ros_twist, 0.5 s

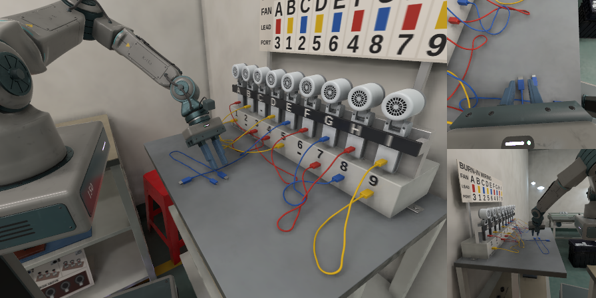R 454 59 844, 21 -53 -82, -93 -38 1, 26. Camera 310 -468 1173, 26 85 -46, 94 -32 -7

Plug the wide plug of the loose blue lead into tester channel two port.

twist: {linear: {x: 0.002, y: 0.001, z: -0.048}, angular: {x: 0.00, y: 0.00, z: 0.00}}
gripper: {position: 0.026}
